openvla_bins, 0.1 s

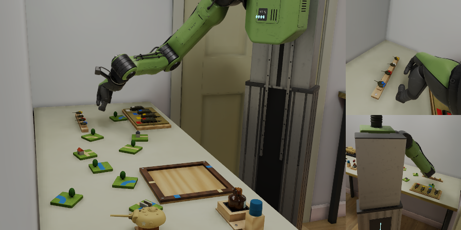R -271 -24 1507, -33 91 25, -30 -35 89, 20, tips 16 20 107, 18 67 108, 6 44 74, -10 40 66. Base. Camera 463, 3 -96 -27

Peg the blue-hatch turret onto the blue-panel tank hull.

121 133 125 129 137 120 42 128 127 128 128 127 127 128 128 128 128 128 128 128 128 128
